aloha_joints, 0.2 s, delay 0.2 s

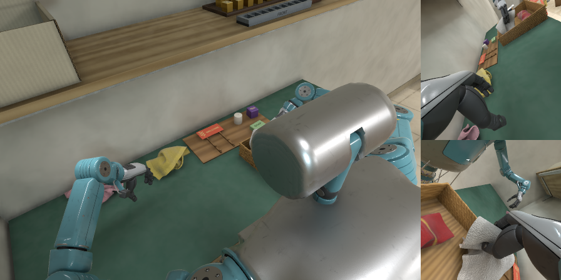R joints 65 68 -54 99 119 -69 -76, 476 -279 108, 17 17 -97, -5 99 17, 6, tips 17 37 123, 22 58 125, 4 58 125. L joints 71 51 -51 95 88 -73 -24, 548 227 123, 0 0 -100, -50 87 0, 60, tips 15 -9 124, 21 -84 126, 4 -84 125. Torso joints 252. Base. Camera -37 298 794, 64 -38 -66, -55 -83 -6
[1.244, 0.883, -0.890, 1.659, 1.533, -1.270, -0.427, 0.62, 0.015, -0.009, 0.124, 0.021, -0.084, 0.126, 0.004, -0.084, 0.125, 1.137, 1.190, -0.951, 1.721, 2.077, -1.202, -1.319, 0.06, 0.017, 0.037, 0.123, 0.022, 0.058, 0.125, 0.004, 0.058, 0.125, 0.252, 0.000, 0.000, 0.000]

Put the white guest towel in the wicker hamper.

[1.244, 0.883, -0.890, 1.660, 1.532, -1.270, -0.427, 0.62, 0.015, -0.009, 0.124, 0.021, -0.083, 0.126, 0.004, -0.083, 0.125, 1.065, 1.210, -0.930, 1.600, 2.206, -1.230, -1.521, 0.00, 0.017, 0.054, 0.117, 0.021, 0.045, 0.120, 0.005, 0.053, 0.123, 0.252, 0.000, 0.000, 0.000]
